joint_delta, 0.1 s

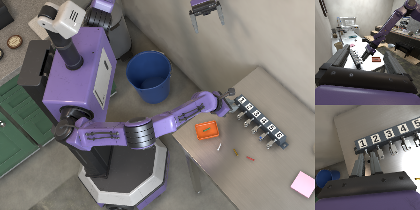R joints 116 9 43 88 79 25 47, 620 19 921, 51 36 -78, 57 -82 0, 19. L joints 149 75 23 102 32 -65 86, 518 250 1148, 28 -96 -7, -95 -26 -18, 94. Torso joints 751. Camera 652 -820 2558, -18 44 -88, 98 12 -14

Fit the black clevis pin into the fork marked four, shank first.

R497498499498496498504494
